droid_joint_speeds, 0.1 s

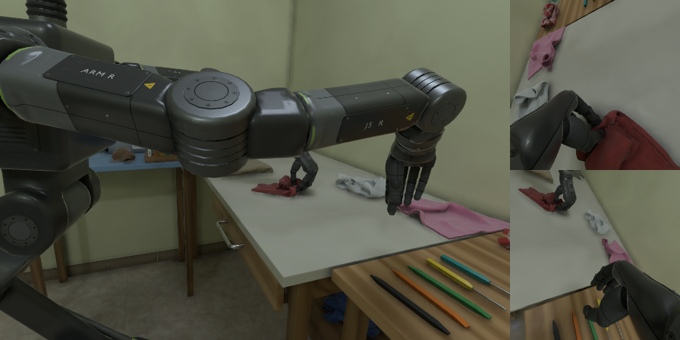R joints 80 20 -54 38 84 -73 -48, 675 -180 942, 0 0 -100, 53 85 0, 37, tips 15 21 124, 21 73 125, 4 73 125, -12 73 122, -28 75 109. L joints 94 31 -120 54 121 -47 -30, 617 260 822, -19 18 -97, -72 65 26, 2, tips 16 -32 124, 21 -49 125, 8 -49 126, -13 -47 122, -28 -49 109. Torso joints 280. Base. Camera 341 -663 1139, 13 96 -26, 99 -12 4

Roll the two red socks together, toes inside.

[-0.01, 0.01, 0.00, 0.03, 0.00, 0.00, 0.02, 0.61, 0.000, 0.000, 0.000, 0.000, 0.000, 0.000, 0.000, 0.000, 0.000, 0.000, 0.000, 0.000, 0.000, 0.000, 0.000, 0.12, 0.23, 0.06, 0.32, -0.04, 0.13, 0.05, 1.00, 0.000, 0.000, 0.000, 0.000, 0.000, 0.000, 0.000, 0.000, 0.000, 0.000, 0.000, 0.000, 0.000, 0.000, 0.000, 0.000, 0.000, 0.000, 0.00]
